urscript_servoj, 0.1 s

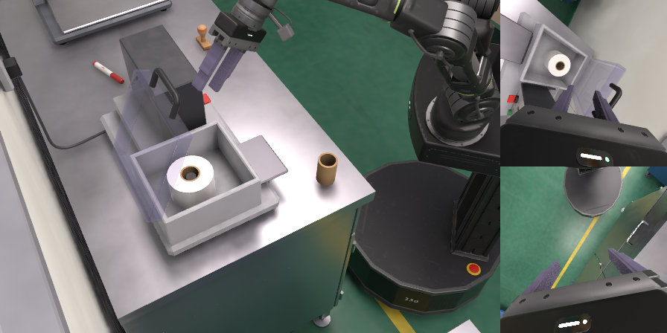R joints -86 14 -81 106 -7 74 6, 434 -198 218, 0 0 -100, 0 100 0, 110. L joints 25 17 31 62 -58 75 -30, 605 489 393, 42 49 -77, 32 71 63, 46. Torso joints 535. Camera 283 1223 1133, 19 -59 -79, -96 -28 -2
servoj([-1.4935, 0.2424, -1.4224, 1.8415, -0.1142, 1.2908, 0.1053]) # right
rq_move(0) # right
servoj([0.4429, 0.2940, 0.5339, 1.0870, -1.0198, 1.3098, -0.5163]) # left
rq_move(150) # left
set_torso([0.535])

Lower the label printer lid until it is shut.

servoj([-1.4917, 0.2434, -1.4212, 1.8409, -0.1133, 1.2915, 0.1045]) # right
servoj([0.3977, 0.3697, 0.5423, 0.9046, -1.0642, 1.3347, -0.7329]) # left
